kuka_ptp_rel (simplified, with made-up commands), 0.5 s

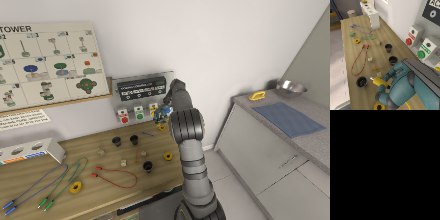R joints -3 30 -25 78 40 94 -48, 451 -1 267, -65 21 -73, 67 61 -42, 3, tips 15 28 90, 15 49 92, 5 38 53. Torso joints 583. Base. Head -20 40. Camera 20 130 745, 72 -26 -64, -34 -94 0

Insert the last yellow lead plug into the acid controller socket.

PTP_REL {A1 -8.36, A2 -1.50, A3 -6.49, A4 -1.24, A5 2.41, A6 -6.66, A7 32.53}
GRIP(0.0)
